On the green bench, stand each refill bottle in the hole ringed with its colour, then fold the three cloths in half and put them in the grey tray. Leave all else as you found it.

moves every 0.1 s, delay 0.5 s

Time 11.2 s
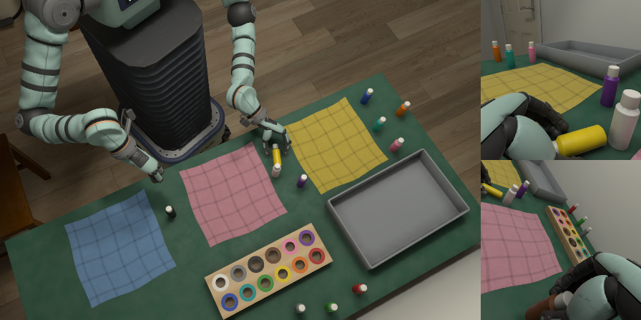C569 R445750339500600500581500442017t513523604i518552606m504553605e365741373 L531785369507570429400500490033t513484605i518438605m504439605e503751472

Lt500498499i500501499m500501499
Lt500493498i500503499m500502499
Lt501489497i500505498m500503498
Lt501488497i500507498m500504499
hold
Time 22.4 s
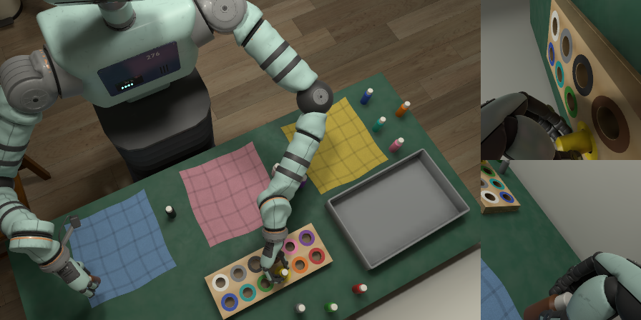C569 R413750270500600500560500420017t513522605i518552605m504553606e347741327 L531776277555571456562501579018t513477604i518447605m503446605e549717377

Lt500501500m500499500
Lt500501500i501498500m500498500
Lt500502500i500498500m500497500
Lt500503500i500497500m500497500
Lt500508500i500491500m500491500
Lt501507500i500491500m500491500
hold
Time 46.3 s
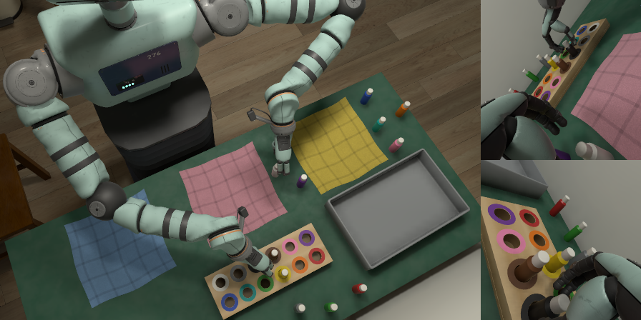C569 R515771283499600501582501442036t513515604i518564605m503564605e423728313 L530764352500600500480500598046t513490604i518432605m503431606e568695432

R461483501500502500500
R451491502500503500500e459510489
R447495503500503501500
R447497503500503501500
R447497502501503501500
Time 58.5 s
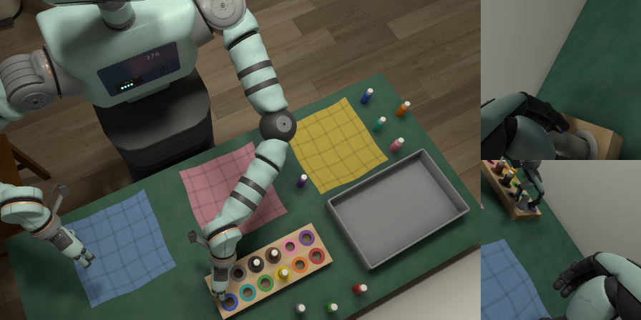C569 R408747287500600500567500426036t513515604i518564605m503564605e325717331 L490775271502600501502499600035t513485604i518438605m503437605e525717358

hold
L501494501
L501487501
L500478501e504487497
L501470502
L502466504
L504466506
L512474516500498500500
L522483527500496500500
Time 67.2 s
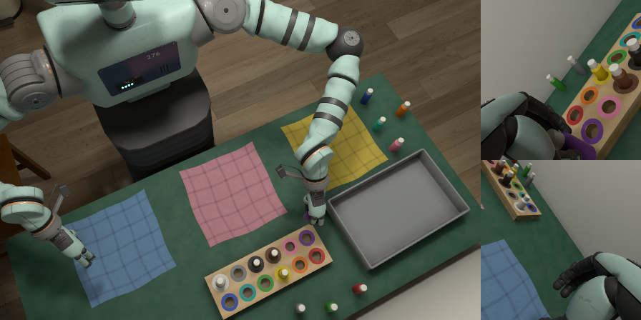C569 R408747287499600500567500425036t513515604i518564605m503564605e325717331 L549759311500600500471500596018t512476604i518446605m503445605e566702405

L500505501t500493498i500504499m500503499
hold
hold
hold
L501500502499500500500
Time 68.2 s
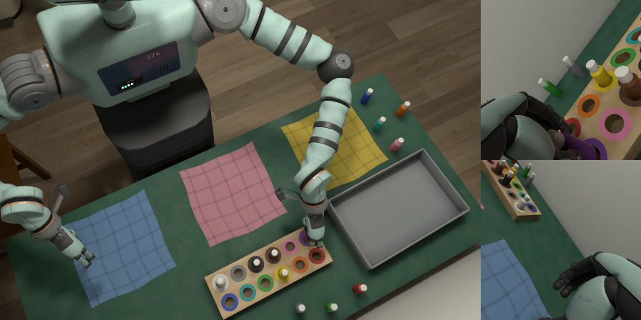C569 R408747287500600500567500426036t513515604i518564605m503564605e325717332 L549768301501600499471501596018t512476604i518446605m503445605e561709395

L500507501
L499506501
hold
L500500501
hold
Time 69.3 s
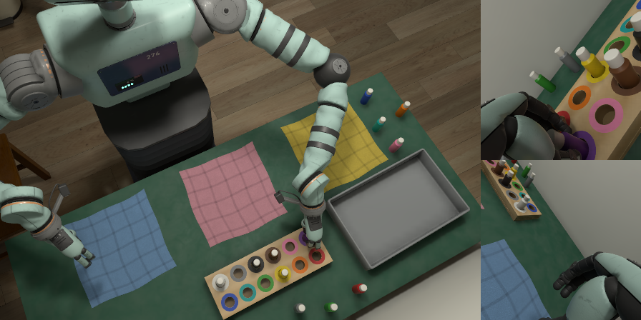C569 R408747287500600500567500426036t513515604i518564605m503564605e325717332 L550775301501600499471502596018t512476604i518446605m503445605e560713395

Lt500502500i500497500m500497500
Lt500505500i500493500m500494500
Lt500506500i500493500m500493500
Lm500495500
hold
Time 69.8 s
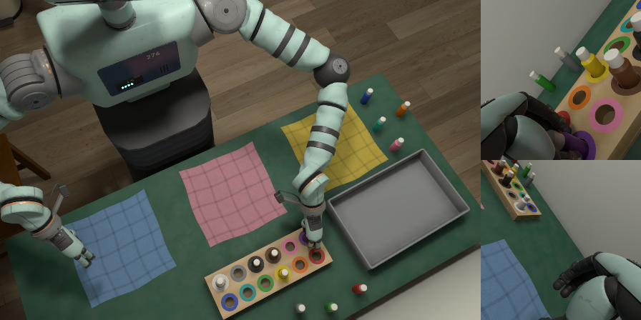C569 R408747287500600500567500426036t513515604i518564605m503564605e325717332 L550775301501600499471502596021t512478604i518445605m503444605e560713395

hold
hold
hold
hold
L500493501
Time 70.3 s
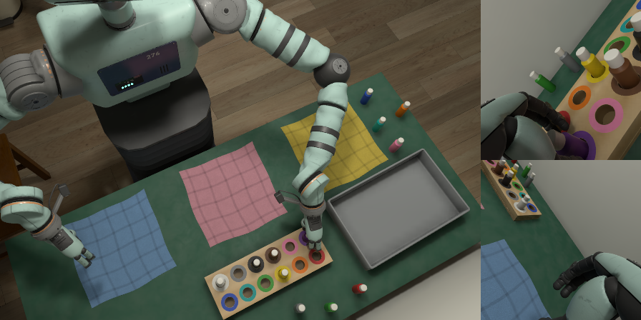C569 R408747287500600500567500426036t513515604i518564605m503564605e325717332 L550775301501600499471502596035t512484604i518437605m503436605e560713395

L500487501
L500479501
L500472501
L501468503
L505467506
L514474515500495500500
L523484524500490500500
L531492531500486501500e509486526
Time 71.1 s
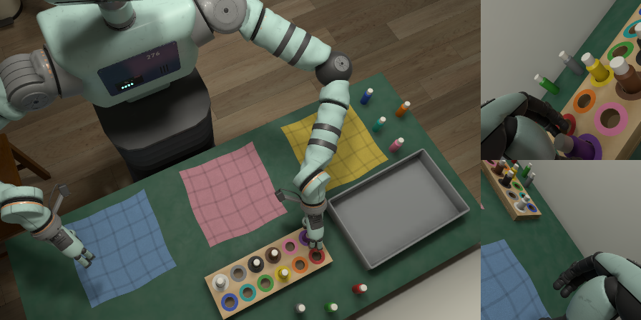C569 R408747287500600500567500426036t513515604i518564605m503564605e325717332 L550770301501600498471502596035t512484604i518437605m503436605e561710395

L536497535500484501500t501502500i500498500m500498500
L537500536501484500500t501506500i500495500m500495500
L536500536501483500500
L536499536500483500500t500504500
L537499536500483500500
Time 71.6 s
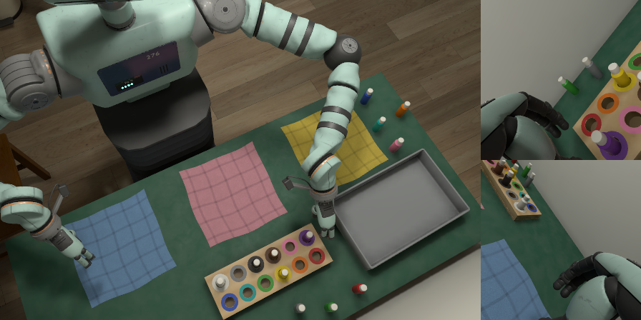C569 R408747287500600500567500426036t513515604i518564605m503564605e325717332 L556756307501600498464502593035t512484604i518437605m503436605e565702402

L537499536501484500500
L536499536501484500500
L536499536500483500500
L536499536500483500500
L536499536501483500500
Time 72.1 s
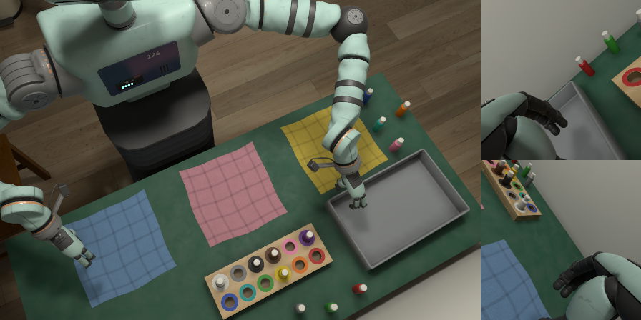C569 R408747287500600500567500426036t513515604i518564605m503564605e325717332 L576756326500600499437501577045t513490605i518432605m503432605e568695418

L537499536501483500500
L536499536500484500500
L535499536500484500500
L534499535501484499500
L531501532501485499500
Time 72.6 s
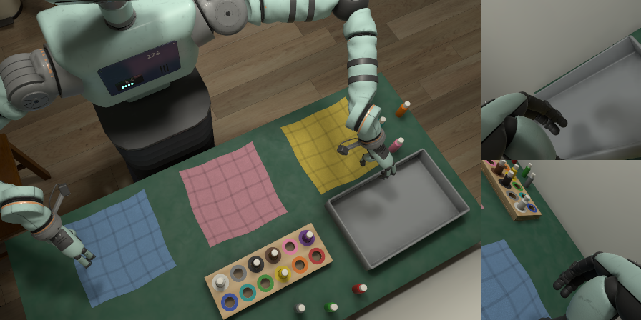C569 R408747287500600500567500426036t513515604i518564605m503564605e325717332 L596756346500600499416500554046t513490605i518432605m503431605e568689430

L524508524500490500500
L515514515500494500500e501504496
L507514508e501507496
L502510503e501508497
L499505501e501504497
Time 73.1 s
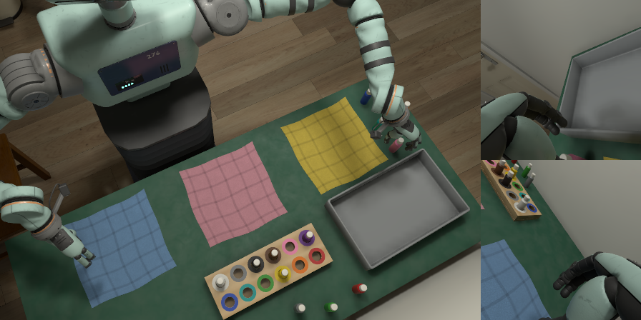C569 R408746287499600500567500426036t513515604i518564605m503564605e325717331 L616757365500600500403500525046t513490605i518432605m503431605e567686436

hold
hold
hold
hold
hold
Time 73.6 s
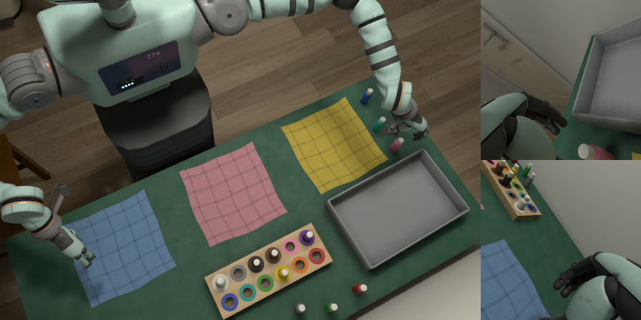C569 R408746287499600500567500426036t513515604i518564605m503564605e325717332 L624763373499600500401500514046t513490605i518432605m503431605e567688436

L500503500
L500507500
L499512500
L499517500
L499519500
L499518500
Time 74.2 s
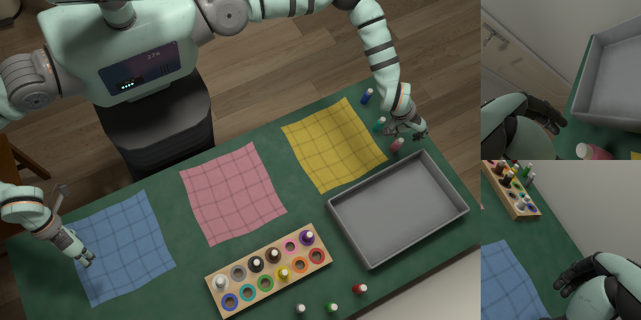C569 R408746287499600500567500426036t513515604i518564605m503564605e325717331 L624764373500600500401500515046t513490605i518432605m503431605e567688436

L499514501
L499509501
hold
hold
hold
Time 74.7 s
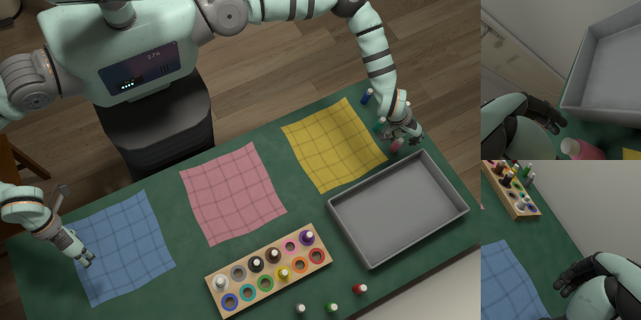C569 R408746287499600500567500426036t513515604i518564605m503564605e325717331 L624772372500600500401500515046t513490605i518432605m503431605e567693433

hold
Lt500496500i500503500m500503500
Lt500494500i500505500m500505500
Li500505500m500505500
Lt500495500i500505500m500505500
Lt500496500i500506500m500505500
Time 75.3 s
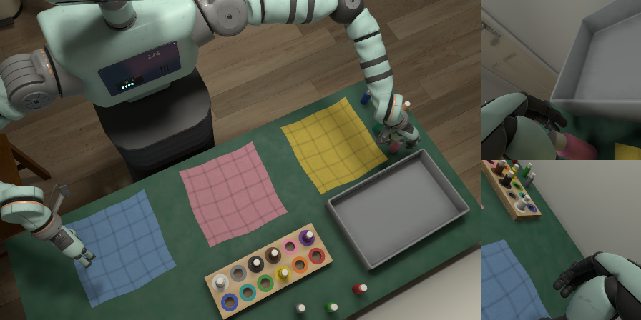C569 R408746287499600500567500426036t513515604i518564605m503564605e325717331 L624777372500600500401500515046t513490605i518432605m503431605e568696432

Lt500496500i500506500m500505500
Lt500496500i500506500m500506500
Lt500496500i500506500m500506500
Lt500496500i500506500m500506500
Lt500495500i500506500m500506500
Lt499500500i500502500m500506500
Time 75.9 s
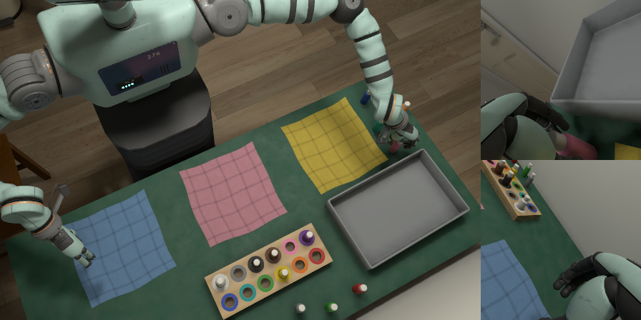C569 R408746287499600500567500426036t513515604i518564605m503564605e325717331 L624777372500600500401500515032t513483605i518439605m503438605e568696432

Lt500498499i500503499m500501499
Lt500493498i499505498m500501498
Lt501488497i499506498m501501498
Lt501487497i499507498m501503499
hold
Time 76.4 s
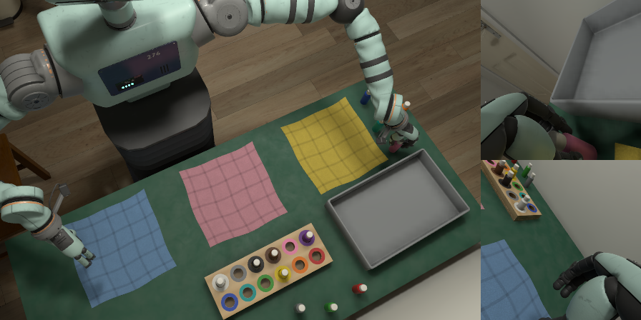C569 R408746287499600500567500426036t513515604i518564605m503564605e325717331 L624777372500600500401500515020t513479605i518447606m503447606e568696432

hold
Li500508497
hold
L499494501
L499487501
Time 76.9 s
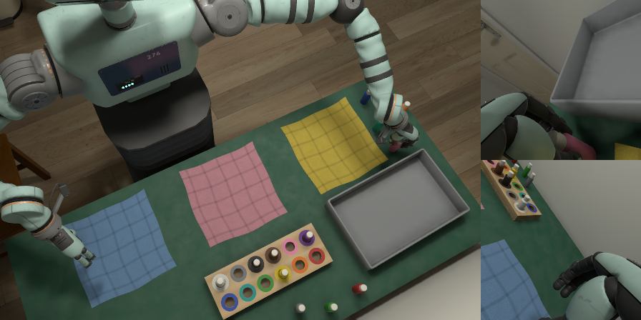C569 R408746287499600500567500426036t513515604i518564605m503564605e325717331 L624777372500600500401500515018t513478604i518448605m504447605e568696432

L500478500
L499470500
L497464499
L493463495
L485469487500504500500
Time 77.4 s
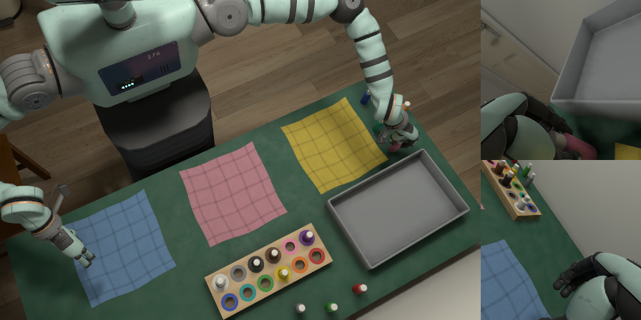C569 R408747287499600500567500426036t513515604i518564605m503564605e325717331 L624776373500600500401500515018t513478604i518448605m504447605e568696433

L475477479500508500500
L467487472500511500500
L462494467500513501500
L460497465500514501500
L461497466500514500500
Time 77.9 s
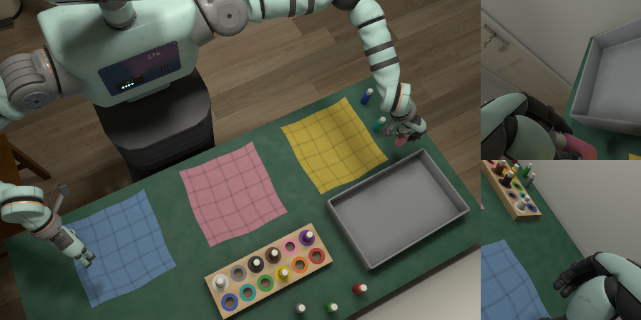C569 R408746287499600500567500426036t513515604i518564605m503564605e325717331 L623761371500600500401500515018t513478604i518448605m504447605e567687436

L460497466499514500500e502507485
L460497466499514501500e502507483
L461497465499514501500e502510479
L461498465500514501500
L461496465499514501500
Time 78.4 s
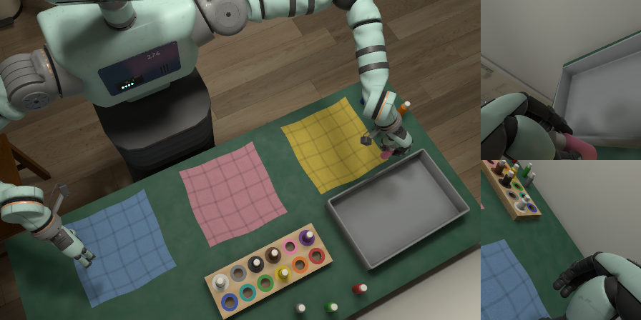C569 R408747287499600500567500426036t513515604i518564605m503564605e325717331 L605755356500600500406500535018t513478604i518448605m504447605e567686433

L460497466499514501500
L460497466499514500500
L461497466499515500500
L461497466499515501500
L461497466499514501500
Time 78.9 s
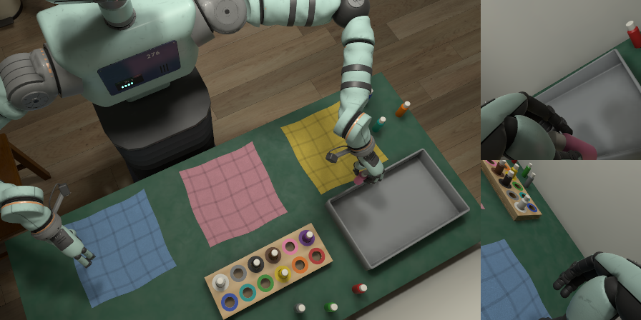C569 R408747287499600500567500425036t513515604i518564605m503564605e325717332 L584754336499600500419500559018t513478604i518448605m504447605e569691423

L461497466500514500500
L461497467500514500500t502489497i499507498
L463500469499513501500e488507468
L468504472499511501500
L476511480499508500500
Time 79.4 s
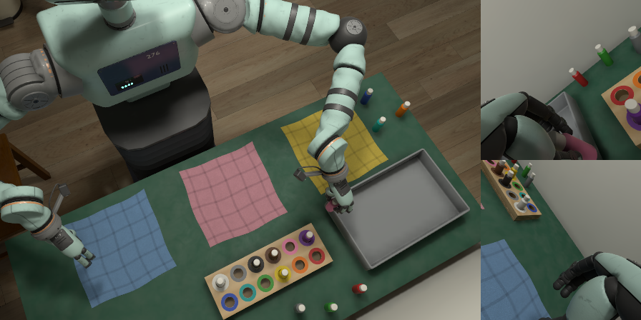C569 R408747287499600500567500425036t513515604i518564605m503564605e325717332 L562753317498600499438500578018t513478604i518448605m504447605e567698408

L485519488499504500500
L493523495
L497524499
L499519501
L500513501
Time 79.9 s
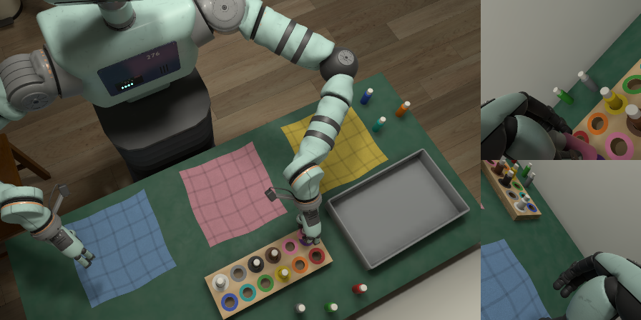C569 R408747287499600500567500426036t513515604i518564605m503564605e325717332 L542754298497600500459499591018t514478604i518448605m504447605e561703390

L501505501
hold
L500499502
hold
hold
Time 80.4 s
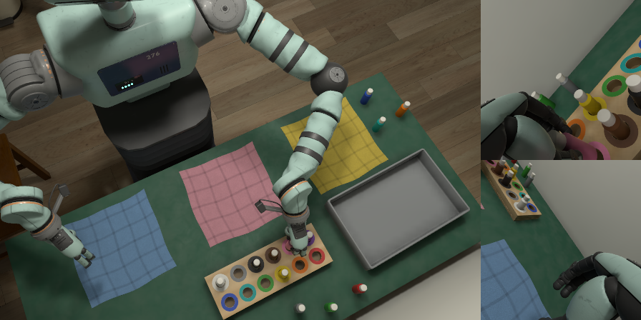C569 R408747287500600500567500426036t513515604i518564605m503564605e325717332 L538766295497600499462500593018t514477604i518448605m504447605e557711386

L500498501
hold
hold
L500498502
hold
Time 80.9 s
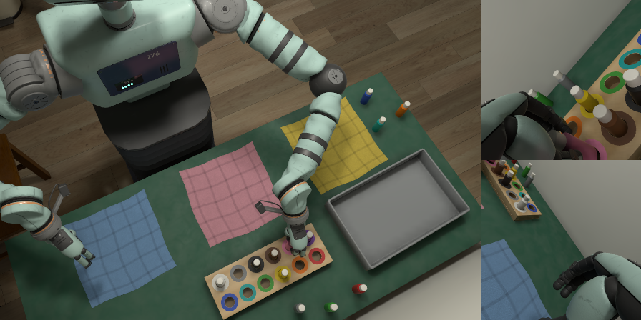C569 R408747287500600500567500426036t513515604i518564605m503564605e325717332 L538768295497600499462500593018t514477604i518448605m504447605e556712386

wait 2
L501500501
L501503501500500499500
L501506501
L500508501
L500509501
L500508501t500489497m499504498
L500507501
L500506502
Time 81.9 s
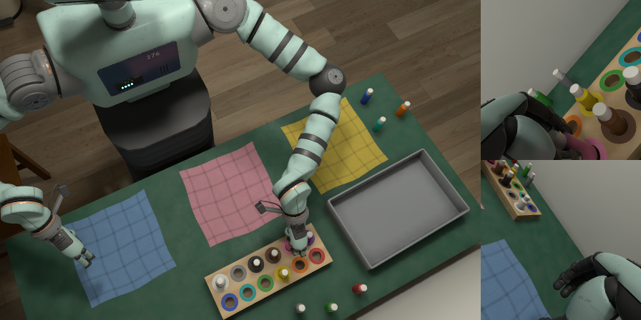C569 R408747287500600500567500426036t513515604i518564605m503564605e325717332 L538769295498600499462500593018t514477604i518448605m504447605e556712386

L500503502
hold
hold
Lt500492498i500506498m501502499
Lt500497500i500502500m500501500
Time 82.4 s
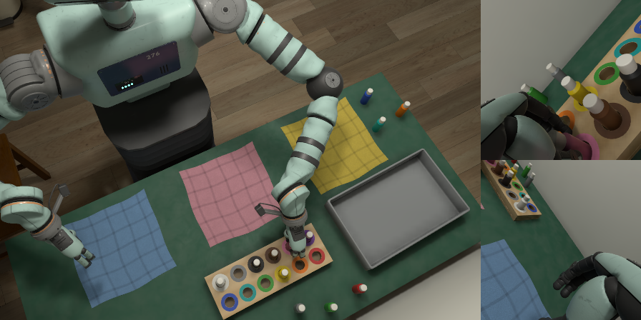C569 R408747287500600500567500426036t513515604i518564605m503564605e325717332 L538774295498600499462500593017t513477604i518448605m503448605e555715386

Lt500501500i500499500m500499500
Lt500501500
Lt500502500i500498500m500498500
Lt500502500i500497500m500497500
Lt500505500i500493500m500493500
Lt500506500i500491500m500491500
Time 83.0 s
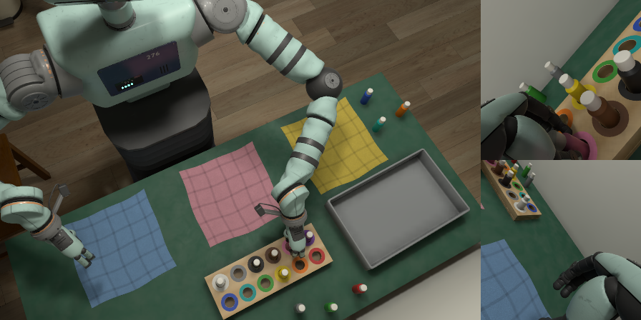C569 R408747287500600500567500426036t513515604i518564605m503564605e325717332 L538775295498600499462500593018t513478604i518448606m503447605e555716386

Lt500504500
Lm501496500
hold
hold
hold
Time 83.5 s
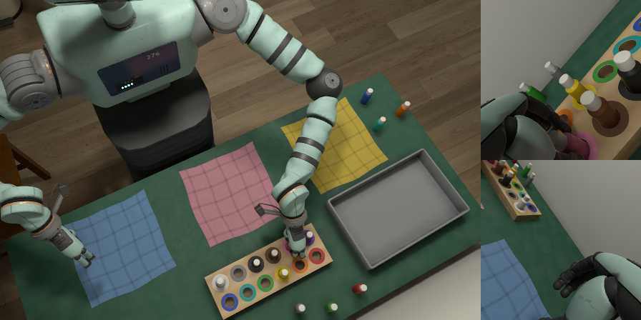C569 R408747287500600500567500426036t513515604i518564605m503564605e325717332 L538775295498600499462500593025t513481605i518443606m503443605e555716386

hold
L500494501
L500487501
L500478501
L500471502
L502466504e507480501
L506466508
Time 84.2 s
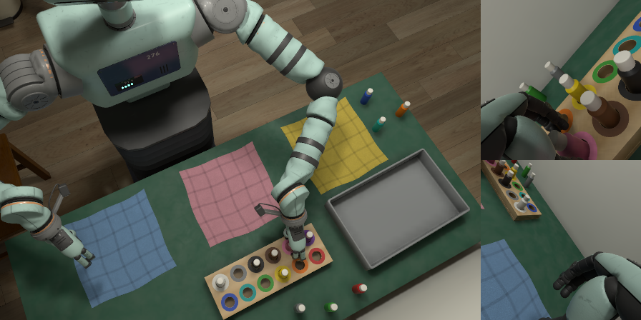C569 R408747287500600500567500426036t513515604i518564605m503564605e325717332 L538775295498600499462500593037t513485605i518436606m504436605e555716386

L515475519500497500500
L524486531500494500500
L529494539501492500500
L532498542501491500500
L533500543500491500500
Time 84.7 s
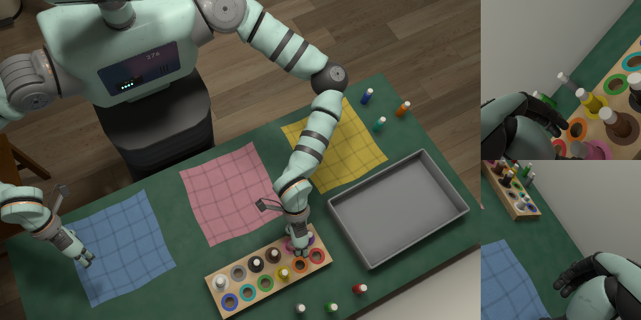C569 R408747287500600500567500426036t513515604i518564605m503564605e325717332 L538763295498600499462500593037t513485605i518436606m504436605e558709387

L533500543501491500500t500502500i500498500m500498500
L532500543501491500500t500505500i500495500m500495500
L532500542501491500500
L532499542500491500500
L533499542500491500500
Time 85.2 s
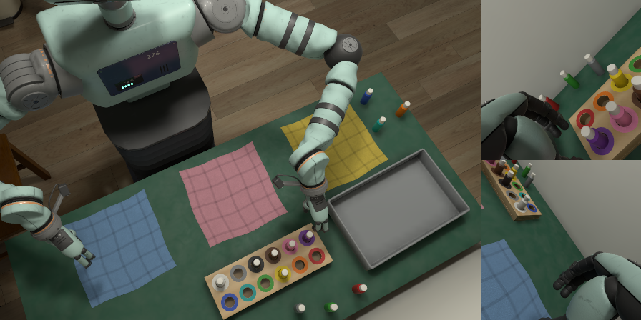C569 R408747287500600500567500426036t513515604i518564605m503564605e325717332 L551756312499600499452500588037t513485605i518436606m504436605e565702403

L532499543501491500500
L532499543501491500500
L532499542501491499500
L532499542501491499500
L532499542500491500500
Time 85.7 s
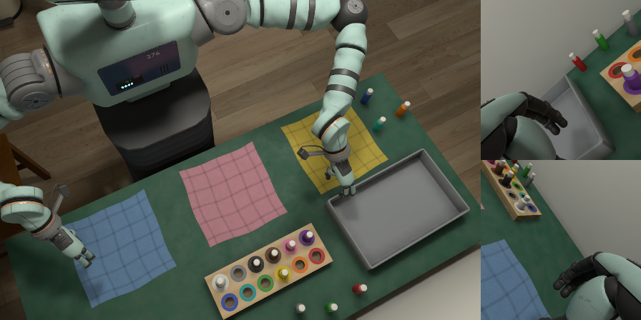C569 R408747287500600500567500426036t513515604i518564605m503564605e325717332 L569756335499600499438500578045t513490605i518432606m503432605e568693425

L532499542500491500500
L532499542501491499500
L532499542501491499500
L531499541500491500500
L528501538500492500500
